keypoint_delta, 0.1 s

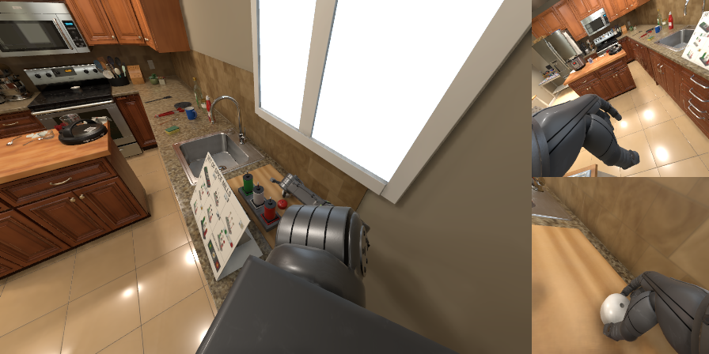R 110 676 636, -18 98 13, 56 0 83, 27, tips 13 12 104, 13 67 105, 6 36 57, -8 34 51, -17 33 46. L -486 367 -240, 18 97 18, 71 0 -71, 37, tips 12 -5 104, 13 -73 106, 5 -37 62, -9 -34 55, -18 -33 50. Base. Head -65 42. Camera 1620, 0 66 75, 100 0 0

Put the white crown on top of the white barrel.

R500500500509500512492500487t501522495i502478495m500500498r500500497l500501497 L500500500503500497497500503t500501500i500499500m499501500r500500500l500500500 B500500500
